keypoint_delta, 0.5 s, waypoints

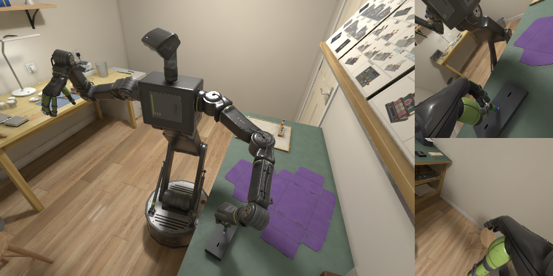R -636 494 833, 0 100 0, -25 0 -97, 96, tips 15 -12 123, 21 106 124, 4 106 125, -13 107 122, -28 104 102. L 122 738 433, -1 100 -1, 63 0 -78, 5, tips 15 -38 123, 24 -59 125, 6 -56 124, -10 -43 56, -22 -41 51. Base. Camera 835, 4 60 80, 100 -6 0

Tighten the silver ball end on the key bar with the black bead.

R500500501501500499501500499 L500502501503499508501500492t500499500i500500500m500501500r500500500l501500500 B500500500
